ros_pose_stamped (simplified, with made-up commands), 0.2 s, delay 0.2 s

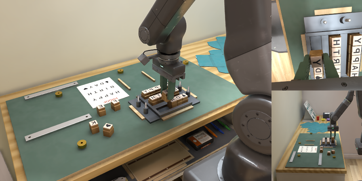R 411 -6 86, 0 0 -100, 100 1 0, 26. Base. Camera -143 423 528, 74 -42 -52, -51 -86 -3
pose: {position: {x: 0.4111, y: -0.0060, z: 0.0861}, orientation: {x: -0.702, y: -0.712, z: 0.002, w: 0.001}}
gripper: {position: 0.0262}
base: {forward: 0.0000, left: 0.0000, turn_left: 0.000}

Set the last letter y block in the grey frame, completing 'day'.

pose: {position: {x: 0.4105, y: -0.0051, z: 0.0639}, orientation: {x: -0.705, y: -0.709, z: 0.002, w: 0.001}}
gripper: {position: 0.0000}
